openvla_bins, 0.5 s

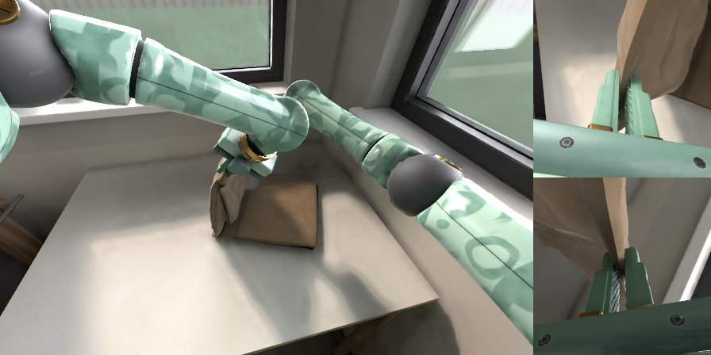R -64 -130 629, -69 20 69, -63 -64 -45, 8. L -93 -17 493, -57 32 76, 77 53 35, 8. Base. Head 0 42. Camera 555, 0 -74 -67

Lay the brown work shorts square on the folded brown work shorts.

157 142 136 127 136 119 15 157 142 136 128 132 125 14 128 128 128 128 128
